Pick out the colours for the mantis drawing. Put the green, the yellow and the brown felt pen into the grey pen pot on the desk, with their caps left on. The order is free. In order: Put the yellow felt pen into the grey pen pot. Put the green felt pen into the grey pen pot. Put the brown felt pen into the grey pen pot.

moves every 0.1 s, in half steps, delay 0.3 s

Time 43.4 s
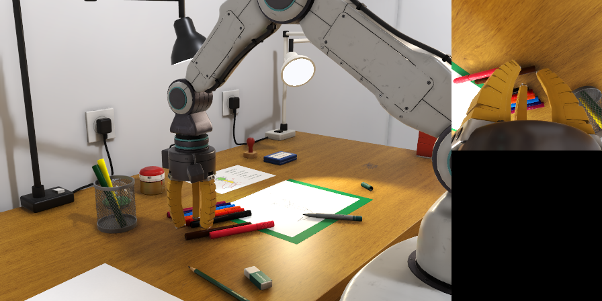C514 R483588459500600500408500460035e524485429

R496532501
R501520503501500503479
R502508501
R502504501500500500500
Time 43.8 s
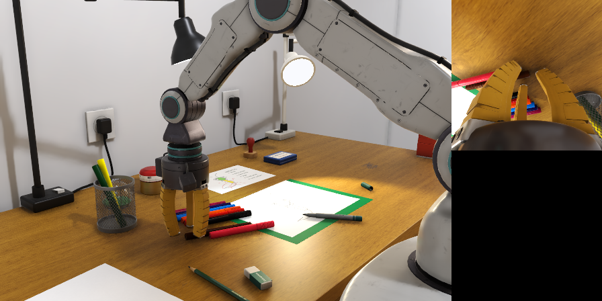C514 R480593457501600500408500461031e521489429

hold
hold
hold
R494478498
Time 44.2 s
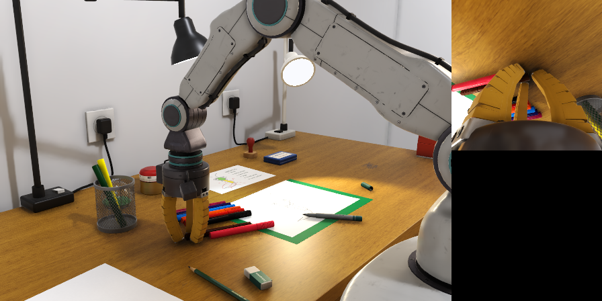C514 R480596457500600500408500461017e521491429

R486452497501502503500
R477438504507510511505
R474438514510516519500
R472438518513520524500
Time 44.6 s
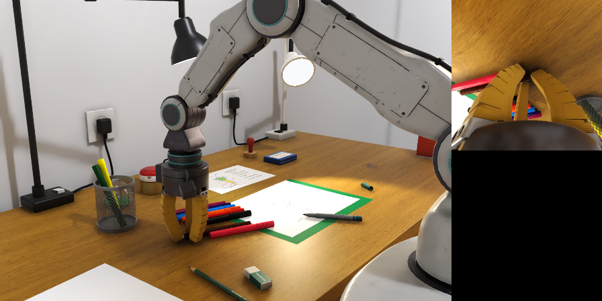C514 R479594457500600500408500461016e521490429

R472438518512522526500
R470438519512520526500
R470440519511520528500
R472442519511520528500
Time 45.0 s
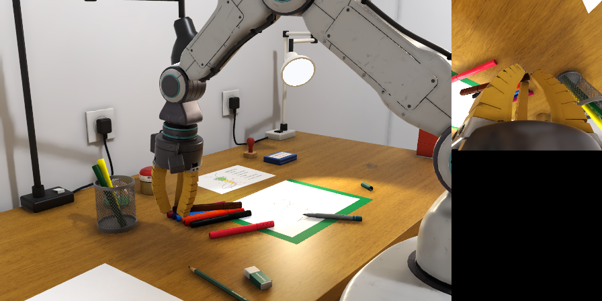C514 R473580459488599508405491471016e526481425

R472446518509518527500
R472450519509518529500
R472452519507518528500
R472454519506518530500
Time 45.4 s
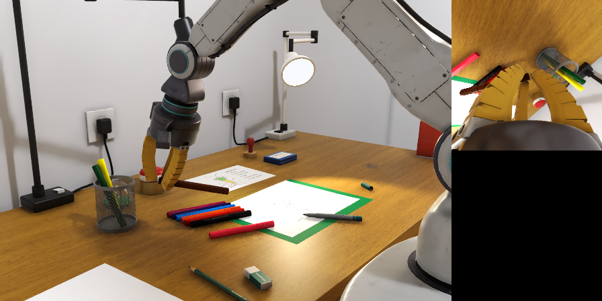C514 R466567463470593520405473485015e531474421

R472458519505518532500
R472462519505516532500
R472464518504516531500
R472466518504514531500
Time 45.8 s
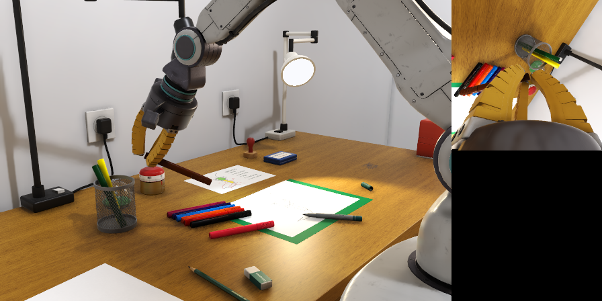C514 R460556467454584530412453496015e535470418

R472466519504514531500
R472470519503514533500
R472472518501512532500
R472472518500512534500
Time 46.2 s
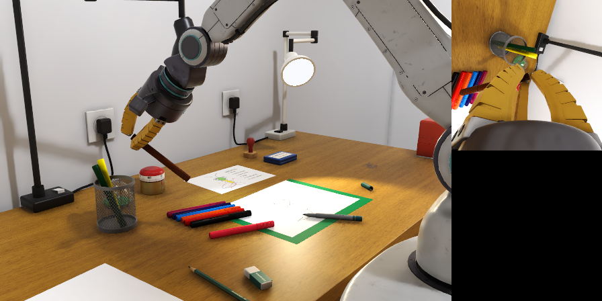C514 R453548471440570539425433504015e536469417

R472472519500510534500
R472474518500510534500
R472476518500508534500
R472476518500508534500
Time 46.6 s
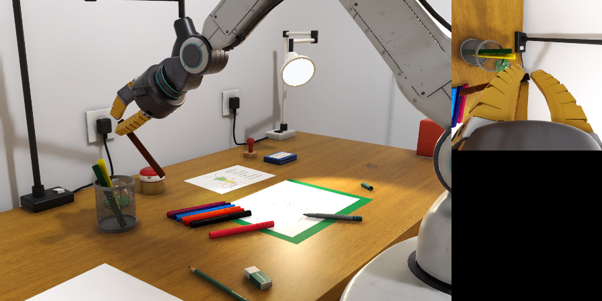C514 R446542475429553546445417510015e535470418

R475478516498506533500
R485486512499504521500
hold
hold
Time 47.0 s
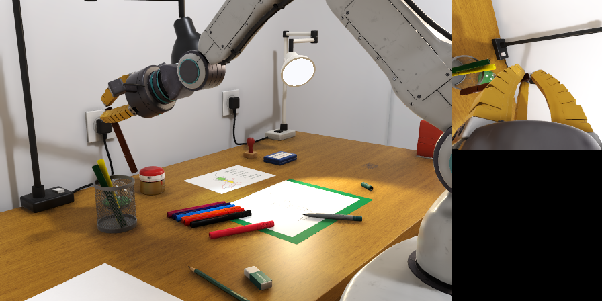C514 R440536479421533551469406513015e531474420

hold
R504532501
R506562500
R508576503
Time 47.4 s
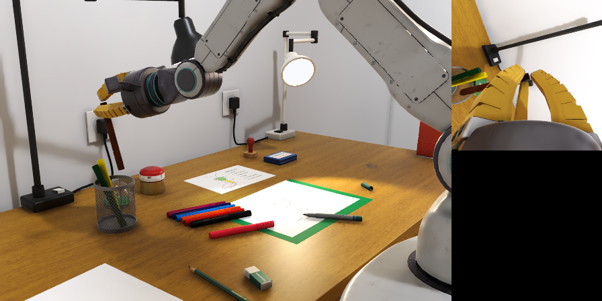C514 R438534480419526552478403514015e530476421

R509578503
R510580502
R508576501500500500500
R506554502
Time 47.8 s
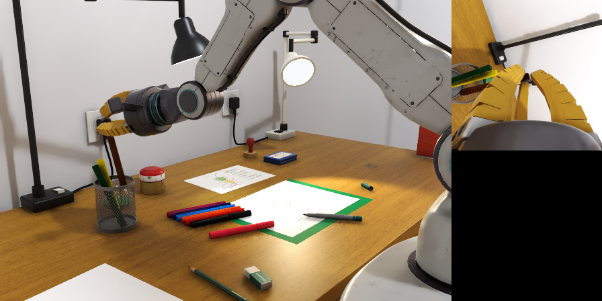C514 R439545481419526553478404514015e526481424

R504528501500500500514
R502510501
R502504501
hold
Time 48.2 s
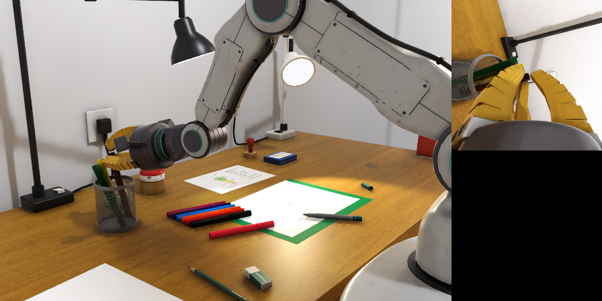C514 R440561481419526553478403514015e520490428

hold
hold
hold
hold
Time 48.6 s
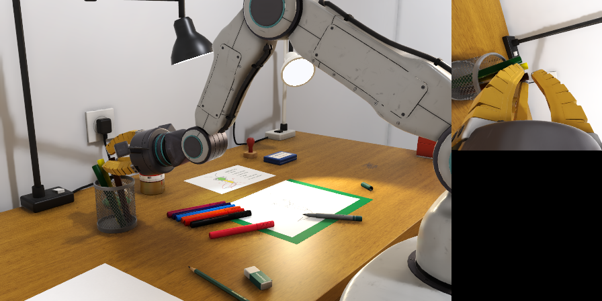C514 R440563481419526553478403514022e520491428

R524478486500500500505
R544458472500500500515
R549450471
R541454475500500500511
